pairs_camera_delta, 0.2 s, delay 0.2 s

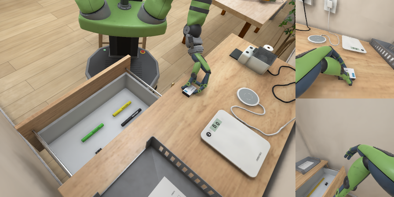R -401 -373 639, 42 86 28, -50 48 -72, 118, tips 15 -28 141, 23 110 144, 6 110 144. L 182 -42 802, -44 88 15, -86 -46 20, 20, tips 16 -14 147, 15 -65 143, 6 -35 78. Camera 845, 12 -57 -81

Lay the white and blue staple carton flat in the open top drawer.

R: position x=+0 y=+0 z=+0 | L: position x=-8 y=-24 z=-35 grip=-15 thumb thumb_x=+0 thumb_y=-25 thumb_z=+0 index index_x=+3 index_y=+23 index_z=-9 middle middle_x=+0 middle_y=+0 middle_z=-5
